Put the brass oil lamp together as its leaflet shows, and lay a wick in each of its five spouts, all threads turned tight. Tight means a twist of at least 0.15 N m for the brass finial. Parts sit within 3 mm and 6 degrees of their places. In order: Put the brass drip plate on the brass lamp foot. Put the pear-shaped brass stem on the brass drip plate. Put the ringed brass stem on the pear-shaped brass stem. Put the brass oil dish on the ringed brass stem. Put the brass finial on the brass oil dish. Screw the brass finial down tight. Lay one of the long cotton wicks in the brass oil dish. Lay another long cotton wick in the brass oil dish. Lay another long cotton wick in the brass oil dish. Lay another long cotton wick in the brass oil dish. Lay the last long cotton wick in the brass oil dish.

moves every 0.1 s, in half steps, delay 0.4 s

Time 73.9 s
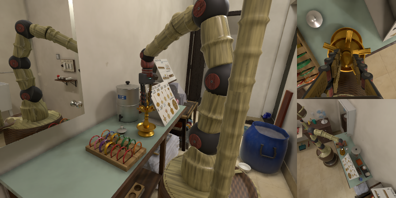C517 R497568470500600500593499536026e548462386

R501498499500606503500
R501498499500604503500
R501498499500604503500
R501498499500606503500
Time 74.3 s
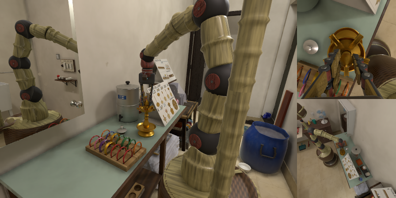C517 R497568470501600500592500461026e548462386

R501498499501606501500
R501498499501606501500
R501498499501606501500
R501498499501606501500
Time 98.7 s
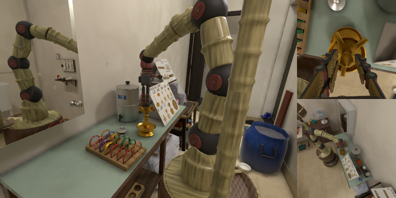C517 R497569470501600499500501600037e548463387

R501496499500384500500
R501498499500386500480
R501498499500386500500
R501496499500392500500
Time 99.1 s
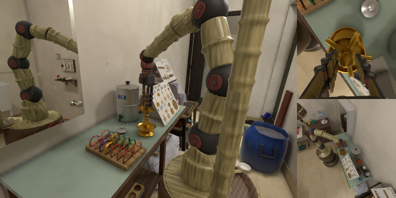C517 R497569470501600500419501559037e548463387

R501496499501430501500
R501498499501472501500
hold
hold
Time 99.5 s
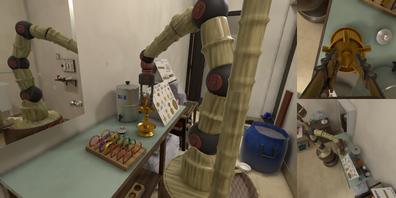C517 R497569470501600500400501491037e548463387

hold
hold
R501496499499546501500
R501496499499590501500
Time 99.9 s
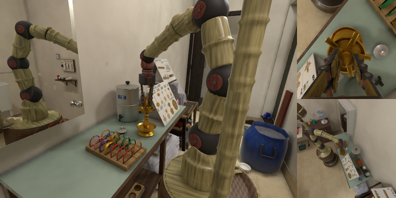C517 R497569470500600501405500470026e549463386

R501496499499610501500
R501496499499612501500
R501496499500612503500
R501496499500612503500
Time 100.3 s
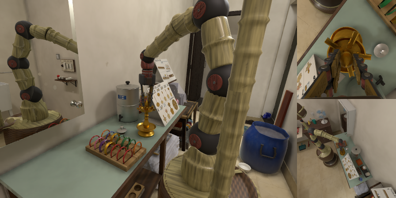C517 R497569470500600500400500501026e549463386

R501496499500612503500
R501496499500612503500
R501496499500612503500
R501496499501612501500
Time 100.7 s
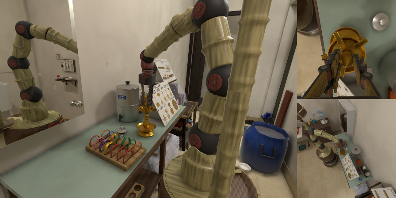C517 R497569470500600500431500572026e548463386

R501496499501612501500
R501498499501612501500
R501498499501612501500
R501498499501612501500
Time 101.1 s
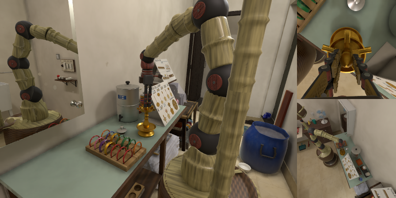C517 R497569470500600500495500600026e548463386

R501498499501612501500
R501498499501606501500
R501498499501568501500
R501496499501526501500
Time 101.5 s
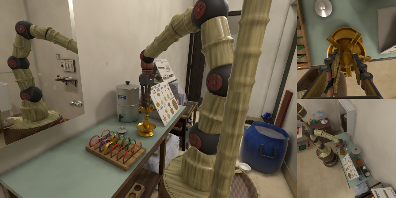C517 R498569470501600500568499573026e548463387

hold
hold
R501496499501524501500
R501496499501550501500
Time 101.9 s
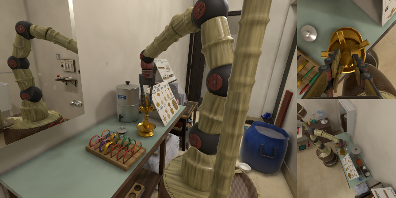C517 R497569470501600500598499522026e548463387

R501496499501562501500
R501496499503562500500
R501496499503560500500
R501496499503560500500
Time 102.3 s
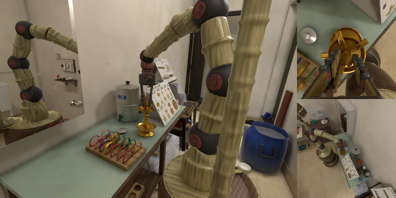C517 R497569470501600500600499504026e548463387

R501496499501562501500
R501496499501562501500
R503496500501562501500
R503496500501560501500
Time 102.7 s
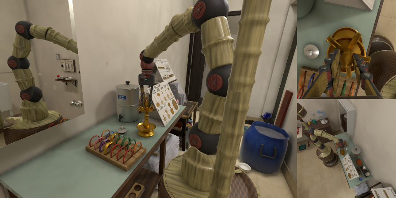C517 R497569470501600500594499467026e548463386

R503496500503546500500
R501496499500478500500
hold
hold
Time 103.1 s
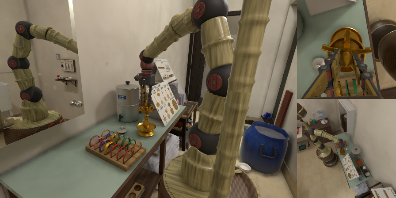C517 R497569470501600500567499426026e548463387

hold
hold
R501498499500508500500
R501498499500518500500
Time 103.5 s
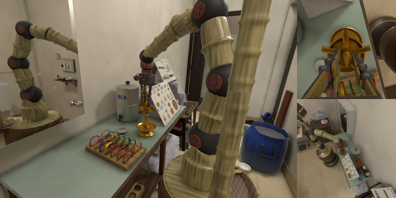C517 R497569470501600500574499432026e548463387

R501496499500516500500
hold
hold
R501496499500502500530
hold
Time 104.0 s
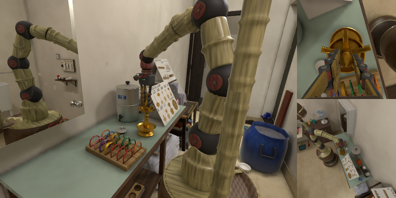C517 R497569470501600500569499428026e548463387

hold
hold
hold
hold
hold
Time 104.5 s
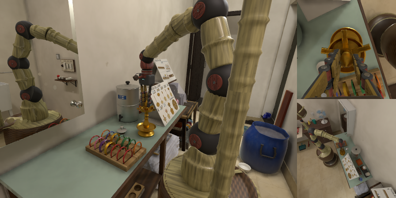C517 R497569470501600500568499427028e548463387

hold
hold
hold
R501474499
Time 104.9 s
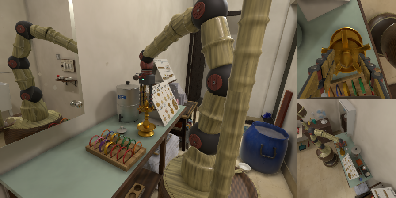C517 R497569470502600500568499427056e548463387

R501450499
R497424500500504500500
R489416503500510500466
R475408512500520500500
R460410520499530501500
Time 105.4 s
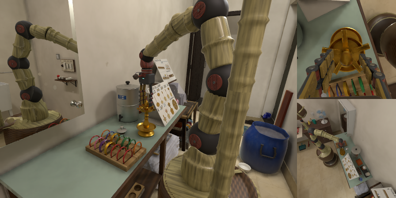C517 R497565470501600500568499427056e549462385

R442420530499534501500
R429438538499534501500
R421464544500532503500
R420484545500530503500
